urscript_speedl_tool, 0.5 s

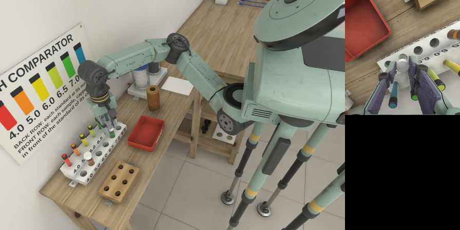R -252 675 577, 0 100 0, -77 -1 -64, 26. Base. Camera 767, -1 73 68, 100 1 0

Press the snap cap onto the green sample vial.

speedl(in_tool([0.000, -0.001, -0.042, 0.00, 0.00, 0.00]), a=5)
rq_move(255)
set_base([0.000, 0.000, 0.000])
